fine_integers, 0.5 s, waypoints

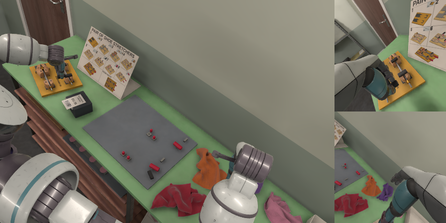R 465 -672 459, 0 0 -100, 100 0 0, 119, tips 21 -14 152, 30 130 154, 6 130 155. L 759 423 134, -1 -2 -100, -55 -84 3, 10, tips 22 -41 153, 32 -72 154, 11 -70 154. Base. Camera -152 -605 1303, 64 23 -74, 46 -88 13
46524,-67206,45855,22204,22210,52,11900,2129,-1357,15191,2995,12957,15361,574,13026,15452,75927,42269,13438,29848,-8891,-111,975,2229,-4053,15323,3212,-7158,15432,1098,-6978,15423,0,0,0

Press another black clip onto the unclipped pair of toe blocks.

46516,-67209,45840,22207,22212,25,11900,2124,-1353,15192,2996,12954,15362,572,13023,15453,77676,55247,13005,29805,-9079,14,54,2528,-7553,13923,2988,-5446,14736,698,-5178,14524,-3,5,-1
